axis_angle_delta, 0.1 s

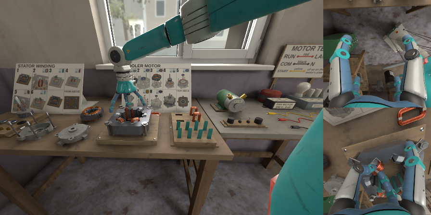R 586 -244 71, -1 1 -100, -97 22 1, 6, tips 0 -11 122, 76 0 122, 0 9 122, -76 0 122. L 464 168 419, 0 0 -100, 0 -100 0, 126, tips 0 73 123, 73 0 123, 0 -73 123, -73 0 123. Head -41 26. Camera 146 -61 292, 67 -59 -44, -66 -75 0

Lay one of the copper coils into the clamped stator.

right position: 0.8 -0.2 0.0; rotation: -0.79 -0.62 0.03 0.1; gripper: 0.0; thumb: 0.0 2.4 -1.9; index: 0.0 0.0 0.0; middle: 0.0 -3.3 -2.9; ring: 0.0 0.0 0.0
left position: 0.0 0.0 0.0; rotation: -0.02 0.24 0.97 0.1
